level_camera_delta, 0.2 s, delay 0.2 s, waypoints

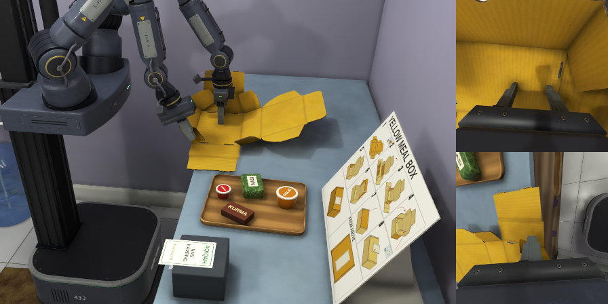R -104 735 1274, 44 90 -4, -89 44 7, 0. L -11 778 1490, 0 100 0, 9 0 100, 60. Base. Camera 1593, 1 53 85, 100 -2 0

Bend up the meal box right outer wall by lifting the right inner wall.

R460580447499501483500 L500506500500500500500 B500500500
